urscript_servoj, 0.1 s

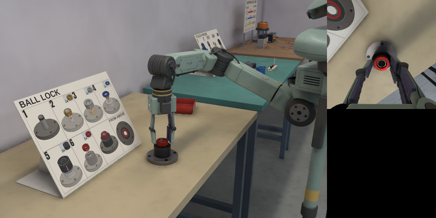R joints -11 113 -86 87 -67 95 129, 513 453 940, 0 0 -100, -48 -88 0, 46. Torso joints 579. Base. Camera -257 1260 1423, 65 -69 -32, -73 -69 0
servoj([-0.1869, 1.9785, -1.5001, 1.5270, -1.1637, 1.6538, 2.2462])
rq_move(157)
set_torso([0.579])
set_base([0.000, 0.000, 0.0000])

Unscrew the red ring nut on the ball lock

servoj([-0.1838, 2.0166, -1.5400, 1.5276, -1.1233, 1.6169, 2.7055])
set_base([0.000, 0.000, 0.0001])
